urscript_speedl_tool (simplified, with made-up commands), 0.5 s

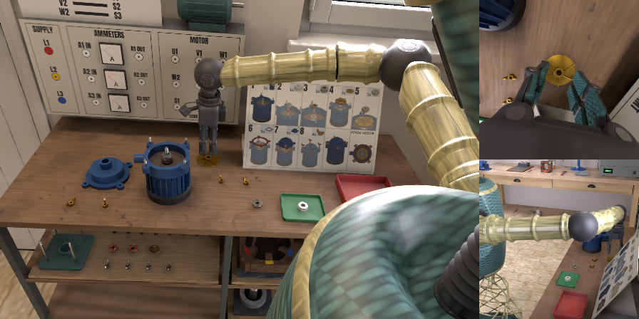R -51 629 874, 0 100 0, -1 0 100, 46. Base. Camera 693, 5 62 79, 100 -7 0

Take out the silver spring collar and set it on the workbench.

speedl(in_tool([0.028, -0.044, -0.271, 0.00, 0.01, -0.02]), a=5)
rq_move(164)
set_base([0.000, 0.000, 0.000])
